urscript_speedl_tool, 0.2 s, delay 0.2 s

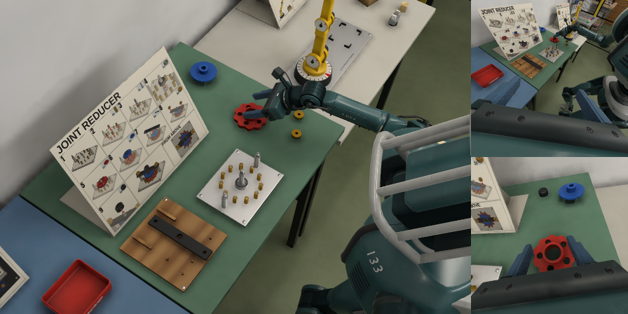R 108 1302 1102, -74 60 30, 38 0 93, 68. L 8 1042 310, 7 51 85, 99 3 -11, 110. Base. Camera 1363, 4 82 58, 100 -4 0

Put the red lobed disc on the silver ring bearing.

speedl(in_tool([-0.057, -0.003, 0.042, 0.00, 0.00, 0.00]), a=5) # right
rq_move(115) # right
speedl(in_tool([0.000, 0.000, 0.000, 0.00, 0.00, 0.00]), a=5) # left
rq_move(0) # left
set_base([0.000, 0.000, 0.00])
